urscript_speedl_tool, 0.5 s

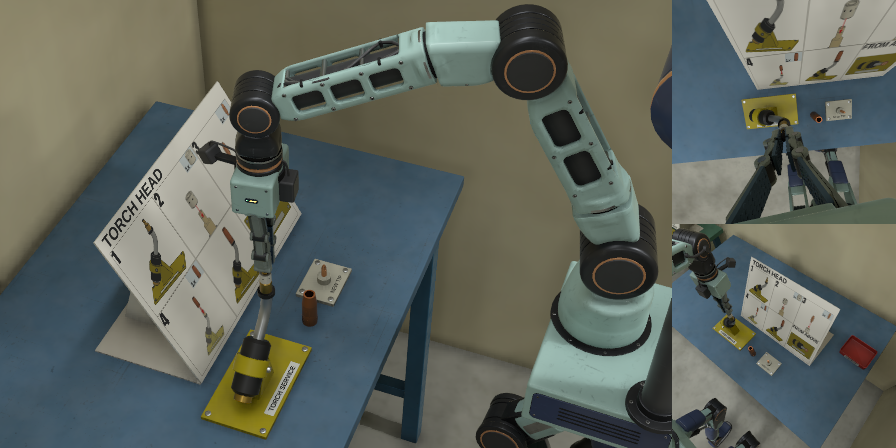R -101 1175 1155, 0 100 -1, 21 1 98, 7. Camera 2217, 0 69 72, 100 0 0

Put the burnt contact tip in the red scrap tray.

speedl(in_tool([-0.001, 0.002, -0.014, -0.01, 0.00, 0.00]), a=5)
rq_move(255)
